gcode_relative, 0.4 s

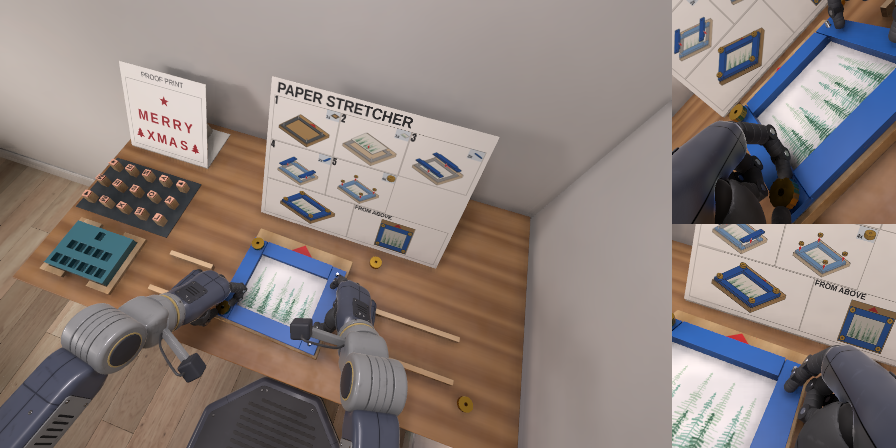R 407 -59 847, 1 43 -90, 100 -3 -1, 46, tips 15 5 124, 15 89 124, 6 43 74, -10 40 66, -22 39 59. L 338 129 833, 0 0 -100, -97 25 0, 8, tips 11 -30 107, 26 -63 109, 7 -45 70, -10 -41 62, -22 -40 56. Base. Camera 261 -104 1470, 45 12 -88, 33 -94 4

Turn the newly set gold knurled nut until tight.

T1 G91 G1 X0.0 Y0.0 Z0.0 A0.0 B0.0 C0.0 S51.6
T1 M100 (thumb) 1.3 -0.6 0.5
T2 G91 G1 X0.0 Y0.0 Z0.0 A0.0 B0.0 C0.0 S6.6
T2 M100 (thumb) -7.2 8.0 1.9
T2 M100 (index) 5.8 -6.9 2.6
